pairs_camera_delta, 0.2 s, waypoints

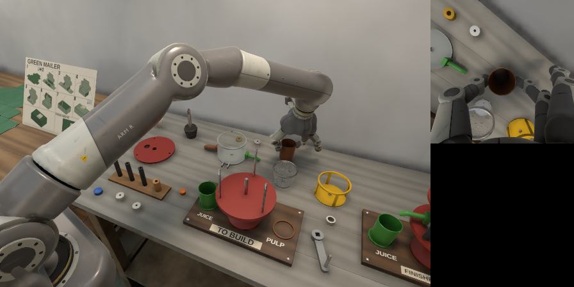R 267 5 927, 0 57 82, 98 -14 10, 48, tips 0 -37 176, 30 102 173, 0 33 178, -30 100 174. Base. Camera 658, -3 -79 -61

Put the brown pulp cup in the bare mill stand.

position x=-3 y=-30 z=-36 rotation rx=+0.0 ry=-1.0 rz=-0.8 grip=-15 thumb thumb_x=+0 thumb_y=+10 thumb_z=-2 index index_x=+0 index_y=-3 index_z=+2 middle middle_x=+0 middle_y=-14 middle_z=-4 ring ring_x=+0 ring_y=-4 ring_z=+2 | base forward=+0 left=+0 turn_left=+0.0
